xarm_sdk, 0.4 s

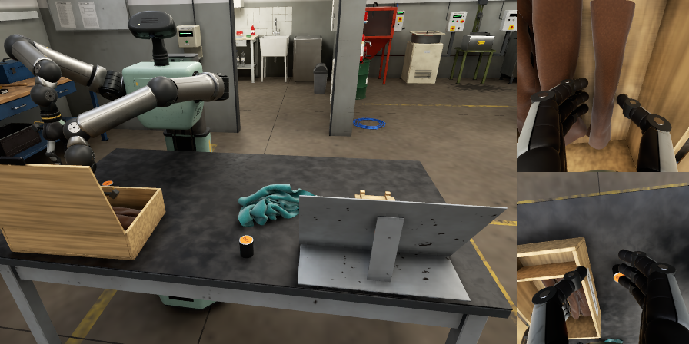R 471 -235 173, 1 1 -100, -100 0 -1, 47, tips 0 -33 145, 23 31 147, 0 31 147, -23 31 147. L 682 -13 45, 13 1 -99, 99 5 13, 42, tips 0 31 145, 23 -30 147, 0 -29 147, -23 -29 147. Base. Camera 1422 655 666, -87 -16 -46, -17 99 -3
right.set_servo_cartesian([471.0, -235.4, 173.2, -179.4, 0.8, -90.1])
right.set_gripper_position(317)
right.move_thumb(0.0, -33.4, 144.9)
right.move_index(23.0, 31.4, 146.9)
right.move_middle(0.0, 31.4, 146.7)
right.move_ring(-23.0, 31.4, 147.0)
left.set_servo_cartesian([682.2, -13.2, 44.8, 172.6, -0.1, 92.7])
left.set_gripper_position(284)
left.move_thumb(0.0, 30.7, 145.2)
left.move_index(23.0, -30.1, 146.6)
left.move_middle(0.0, -29.1, 146.9)
left.move_ring(-23.0, -29.5, 146.7)
base.move(0.0, 0.0, 0.0)

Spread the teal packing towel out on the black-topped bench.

right.set_servo_cartesian([470.7, -235.5, 173.3, -179.5, 0.7, -90.1])
right.set_gripper_position(313)
right.move_thumb(0.0, -33.3, 145.1)
right.move_index(23.0, 31.2, 147.0)
right.move_middle(0.0, 31.3, 146.8)
right.move_ring(-23.0, 31.2, 147.0)
left.set_servo_cartesian([673.8, -9.4, 113.5, 172.5, -0.1, 92.7])
left.set_gripper_position(282)
left.move_thumb(0.0, 30.6, 145.7)
left.move_index(23.0, -29.8, 146.6)
left.move_middle(0.0, -29.7, 147.2)
left.move_ring(-23.0, -29.1, 146.7)
base.move(0.0, 0.1, 0.0)
